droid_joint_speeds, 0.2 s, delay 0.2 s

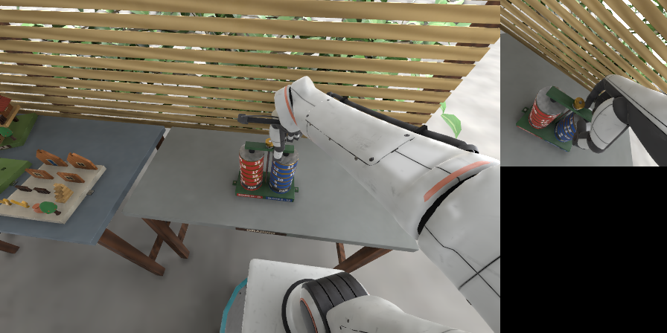R joints -21 -21 128 -32 46 21, 486 134 265, 0 1 -100, 100 -1 0, 19, tips 24 38 154, 24 95 156, 9 62 99, -14 58 88, -30 56 80. Torso joints 475. Base. Camera 18 166 736, 63 8 -77, 12 -99 0

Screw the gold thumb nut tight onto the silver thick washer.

[-0.37, 0.13, -0.09, -0.32, 0.13, 0.48, 0.88, 0.000, 0.000, 0.000, 0.000, 0.000, 0.000, 0.000, 0.000, 0.000, 0.000, 0.000, 0.000, 0.000, 0.000, 0.000, 0.000, 0.000, 0.000, 0.00]
